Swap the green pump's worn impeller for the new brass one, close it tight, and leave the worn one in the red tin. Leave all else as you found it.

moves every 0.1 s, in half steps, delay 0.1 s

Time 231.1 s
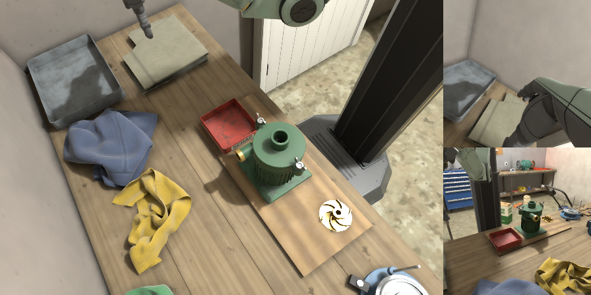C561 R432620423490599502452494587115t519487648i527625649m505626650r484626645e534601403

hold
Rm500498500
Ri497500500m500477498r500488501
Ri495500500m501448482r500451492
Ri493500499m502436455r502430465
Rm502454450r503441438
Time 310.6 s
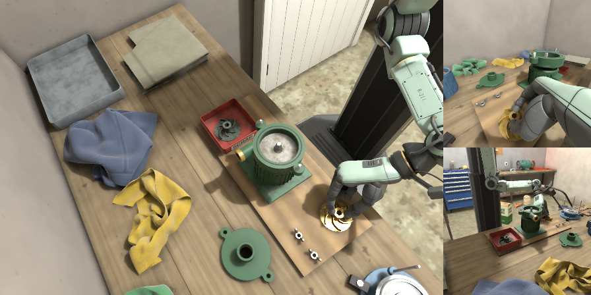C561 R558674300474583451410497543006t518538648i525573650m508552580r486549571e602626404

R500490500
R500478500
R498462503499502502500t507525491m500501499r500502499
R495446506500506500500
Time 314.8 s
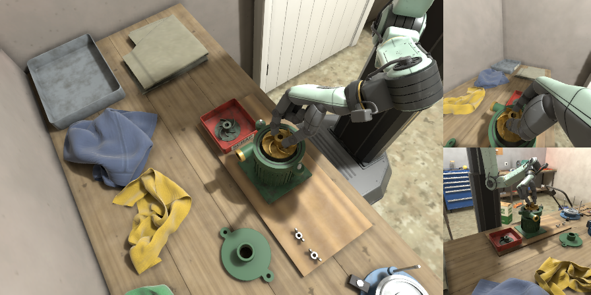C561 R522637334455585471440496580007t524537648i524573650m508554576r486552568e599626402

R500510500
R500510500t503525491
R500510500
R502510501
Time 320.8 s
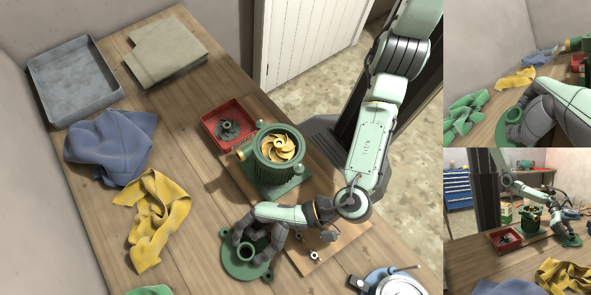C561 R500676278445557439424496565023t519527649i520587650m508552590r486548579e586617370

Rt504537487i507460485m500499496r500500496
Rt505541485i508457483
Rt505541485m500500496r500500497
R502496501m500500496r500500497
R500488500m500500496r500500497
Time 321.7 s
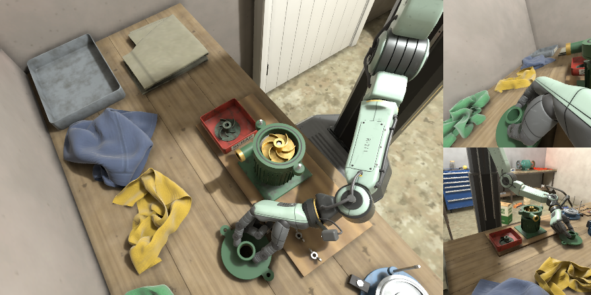C561 R500672279445558440424497565020t517528648i520583650m508552580r486549571e587618372

R521400526499506502500
R524402538499506502500
R527406550499508502500t508542484m500502499r500502499
R527414563499508502500
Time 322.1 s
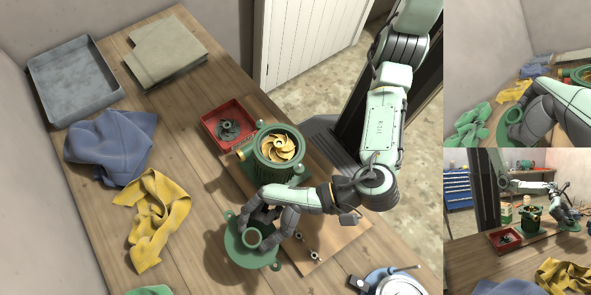C561 R503655283443558441427497568020t517528648i520583650m508553577r486550568e591621379

R529422572499508502500
R530430580499508502500
R529438587499508502500
R529452592499508502500
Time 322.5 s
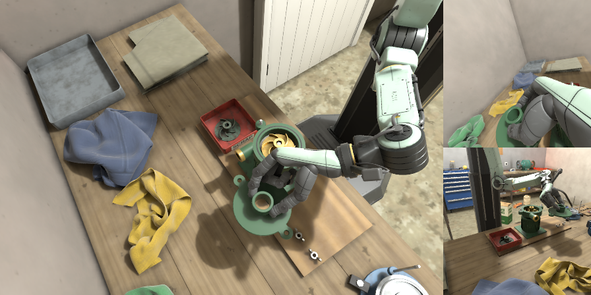C561 R510636299440558445431497572021t517528648i520583650m508554576r486552568e596624390

R529464594500510503500
R531478596500510503500t509542483
R531490588499508502500
R527502573500506500500
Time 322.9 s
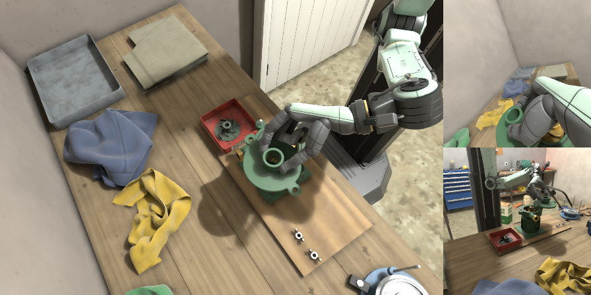C561 R517628319437558449435497576021t518528648i520583650m508554576r486552568e601626405

R522508557502504501500
R517510540500504503500
R511506526
R505502514500502500500
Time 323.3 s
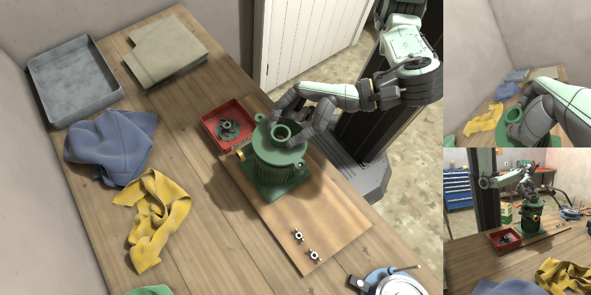C561 R521630332435558451438497578021t519528648i520583650m508554576r486552568e605625417

hold
hold
hold
R503502500497498500500
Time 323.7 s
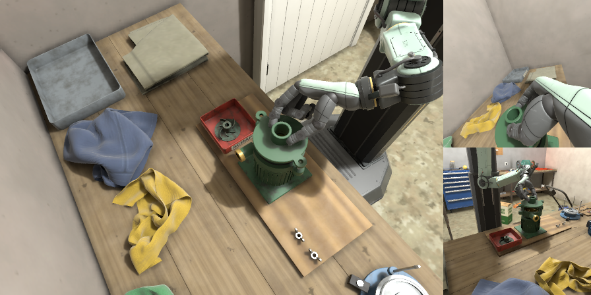C561 R522631334434558451438497579021t519528648i520583650m508554576r486552568e605625419

R504506501
R503510502497498500500
R503510502
R500512503
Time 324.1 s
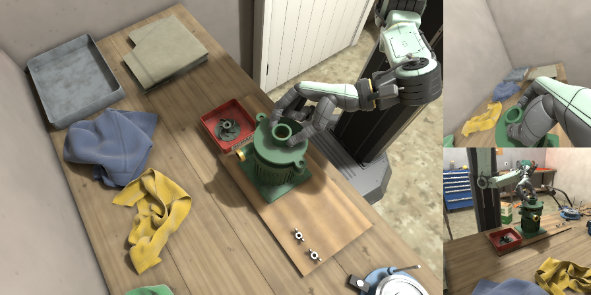C561 R522633334435557449438498578021t519528648i520583650m508554576r486552568e606625420

R502512501
R502512501
R502510501
R502508501
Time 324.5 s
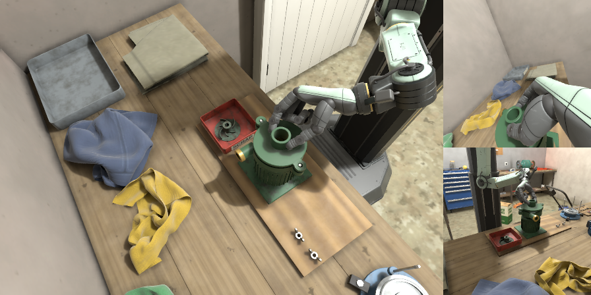C561 R522636334435557449437498578021t519528648i520583650m508554576r486552568e606625421

R502506501
R502502501
hold
R502500501
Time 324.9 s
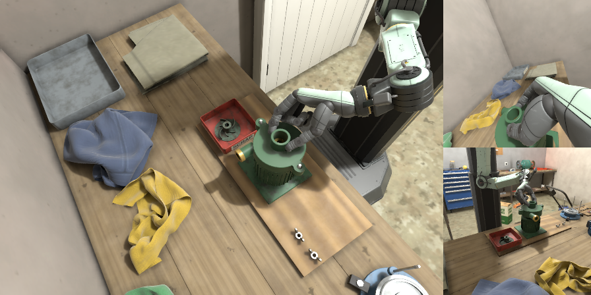C561 R522638334435556449437498578021t520528648i520583650m508554576r486552568e606625422

hold
R502504501t506537487i506465488
Rt505531491i505470491
Rt502507501i501494501m500499504r500499502
R500502500t501486504i500520503m500498508r500498505
Rt499467500i499536499m500500509r500497508
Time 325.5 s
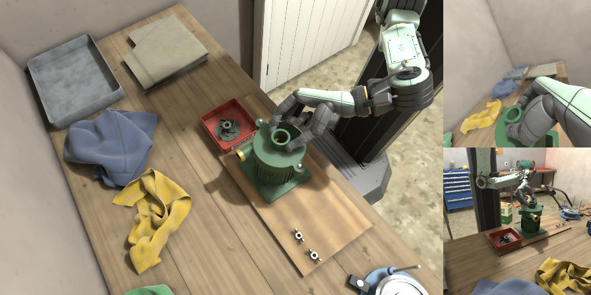C561 R523638334435556449437498578022t520527649i520584650m508554577r486552568e606625422

Rt499466498i500536497m499500507r500498509
Rt499477497i500523496m499500506
Rt500486497m500499504r500500504
Ri500503499
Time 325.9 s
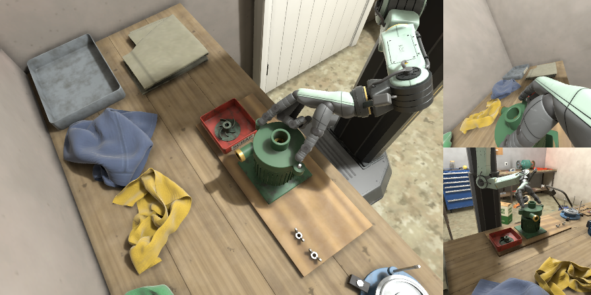C561 R522638334435556449437498578074t520494649i520622649m508553587r486549578e606625422

hold
hold
hold
hold
R500488500t500508501i500497501
